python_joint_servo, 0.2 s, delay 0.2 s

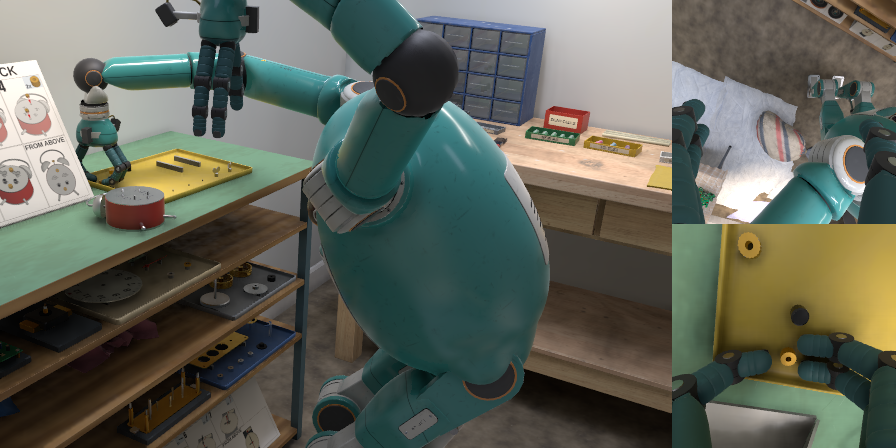R joints 120 54 -84 57 101 -89 -142, 661 -233 3, -4 1 -100, -99 15 4, 19, tips 0 -18 129, 12 18 131, -12 18 131. L joints 78 145 -8 107 -31 115 -63, 248 363 328, 0 0 -100, 0 -100 0, 126, tips 0 75 145, 12 -74 147, -12 -74 147. Torso joints 328. Base. Camera 14 1334 559, 8 -93 -36, -99 -11 6
right.servo_j([2.092, 0.946, -1.466, 1.002, 1.765, -1.560, -2.479])
right.gripper.move(0.019)
right.move_thumb(0.000, -0.018, 0.129)
right.move_index(0.012, 0.018, 0.131)
right.move_middle(-0.012, 0.018, 0.131)
left.servo_j([1.361, 2.525, -0.134, 1.869, -0.548, 2.012, -1.106])
left.gripper.move(0.126)
left.move_thumb(0.000, 0.075, 0.145)
left.move_index(0.012, -0.074, 0.147)
left.move_middle(-0.012, -0.074, 0.147)
torso.move(0.328)
base.move(0.000, 0.000, 0.000)

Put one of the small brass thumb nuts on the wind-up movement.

right.servo_j([2.090, 0.945, -1.466, 1.001, 1.766, -1.560, -2.480])
right.gripper.move(0.010)
right.move_thumb(0.000, -0.014, 0.129)
right.move_index(0.012, 0.013, 0.131)
right.move_middle(-0.012, 0.013, 0.131)
left.servo_j([1.360, 2.525, -0.133, 1.869, -0.548, 2.012, -1.106])
